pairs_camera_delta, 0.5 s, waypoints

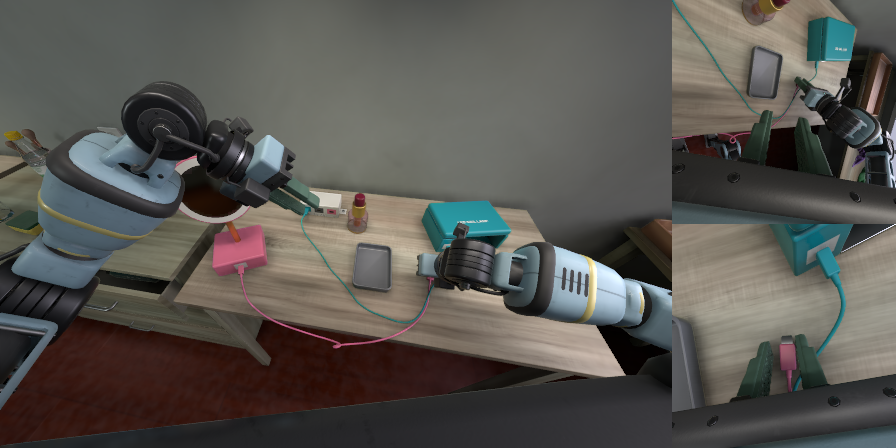R 251 124 592, 8 27 96, 99 12 -12, 26. L -53 -34 390, 64 40 66, 77 -29 -57, 26. Base. Head -5 47. Camera 536, 0 -68 -73

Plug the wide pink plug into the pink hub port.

R: position x=-3 y=+12 z=-6 rotation rx=+1.1 ry=+5.6 rz=+6.2 grip=-4
